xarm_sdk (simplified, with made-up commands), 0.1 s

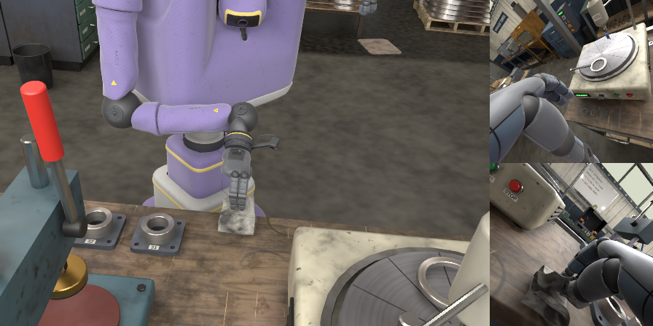R 422 -225 56, 29 -31 -91, 60 -68 43, 0, tips 16 33 107, 26 44 107, 7 44 107. L 476 -45 477, -1 0 -100, -100 0 1, 83, tips 17 11 104, 26 -92 107, 7 -92 107. Camera 1016 -769 718, -60 56 -57, 65 76 6
right.set_servo_cartesian([422.3, -225.1, 55.5, 154.8, -0.6, 41.6])
right.set_gripper_position(0)
right.move_thumb(16.3, 32.9, 106.7)
right.move_index(26.3, 43.9, 107.2)
right.move_middle(7.2, 44.0, 107.3)
left.set_servo_cartesian([475.6, -44.5, 477.0, 179.7, 0.1, -90.0])
left.set_gripper_position(850)
left.move_thumb(16.8, 10.8, 104.2)
left.move_index(26.3, -91.8, 106.5)
left.move_middle(7.2, -91.8, 106.5)

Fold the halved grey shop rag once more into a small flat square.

right.set_servo_cartesian([426.6, -229.5, 59.7, 157.9, -0.5, 41.7])
right.move_thumb(21.2, 69.5, 86.6)
right.move_index(26.3, 20.0, 91.3)
right.move_middle(7.2, 29.8, 99.0)
left.set_servo_cartesian([475.6, -44.4, 477.1, 179.7, 0.2, -90.0])
